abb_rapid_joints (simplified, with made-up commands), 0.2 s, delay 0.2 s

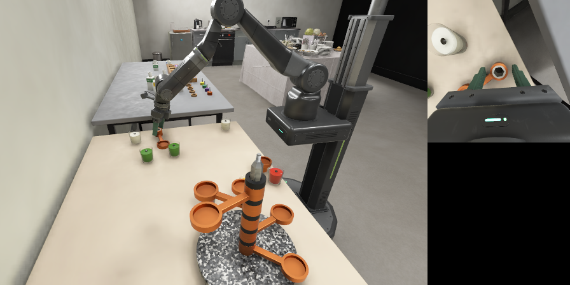R joints 1 63 68 -9 34 -153, 719 -97 29, 24 -9 -97, -37 -93 0, 59. Torso joints 458. Camera 628 842 502, -16 -84 -51, -98 18 0
MoveAbsJ [1.2,63.5,68.3,-9.1,34.2,-152.8], v10, fine, tool0;
g_MoveTo 58.8;
Set_torso [457.7];

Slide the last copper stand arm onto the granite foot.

g_MoveTo 24.8;
